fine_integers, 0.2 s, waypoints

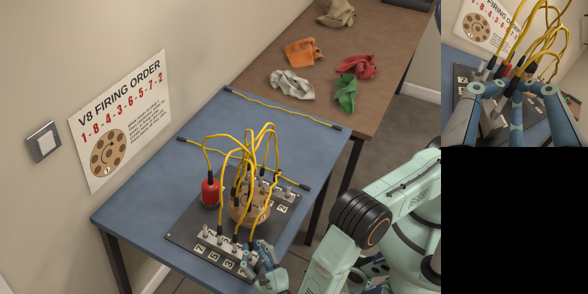R 359 360 922, 82 -54 18, -55 -83 2, 8, tips 0 -17 146, 8 7 142, -3 7 140. Base. Camera 113 960 1904, 37 -63 -69, -86 -52 1
35880,35967,92225,16984,-4874,20170,752,0,-1703,14573,793,680,14169,-264,734,13954,0,0,0

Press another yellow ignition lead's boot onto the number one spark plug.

35882,35967,92520,17025,-4807,20088,0,0,619,13247,-1051,-552,12778,825,-438,12943,-10,-4,1
